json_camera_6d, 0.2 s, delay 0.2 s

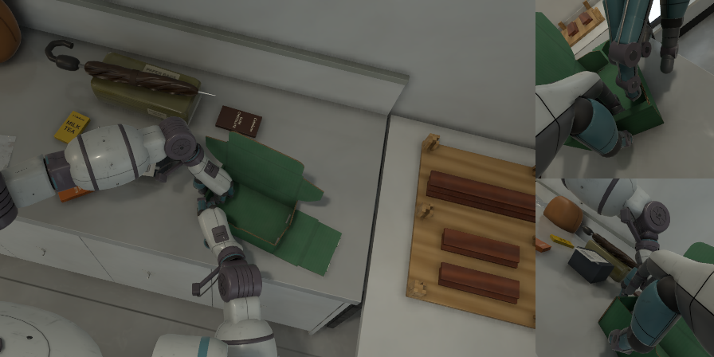R -162 109 1326, -24 -10 97, -21 -96 -15, 46, tips 21 12 152, 21 103 153, 8 55 93. L -162 49 1417, -18 40 90, -93 -36 -3, 4, tips 20 -46 152, 28 -68 153, 7 -71 153. Base. Camera 1342, 9 -42 -90
{"right": {"position": [-0.162, 0.109, 1.326], "rotation": [-0.947, 0.243, -0.210, -0.214, -0.965, -0.154], "gripper": 0.046, "thumb": [0.021, 0.012, 0.152], "index": [0.021, 0.103, 0.153], "middle": [0.008, 0.055, 0.093]}, "left": {"position": [-0.162, 0.049, 1.417], "rotation": [-0.310, 0.843, -0.439, -0.934, -0.356, -0.026], "gripper": 0.004, "thumb": [0.020, -0.046, 0.152], "index": [0.028, -0.068, 0.153], "middle": [0.007, -0.071, 0.153]}, "base": [0.000, 0.000, 0.000]}

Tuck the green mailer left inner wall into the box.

{"right": {"position": [-0.165, 0.110, 1.328], "rotation": [-0.958, 0.209, -0.196, -0.181, -0.972, -0.148], "gripper": 0.046, "thumb": [0.021, 0.012, 0.152], "index": [0.021, 0.103, 0.153], "middle": [0.009, 0.055, 0.093]}, "left": {"position": [-0.162, 0.049, 1.417], "rotation": [-0.308, 0.845, -0.438, -0.934, -0.355, -0.028], "gripper": 0.000, "thumb": [0.029, -0.076, 0.139], "index": [0.029, -0.051, 0.145], "middle": [0.006, -0.063, 0.149]}, "base": [0.000, 0.000, 0.000]}
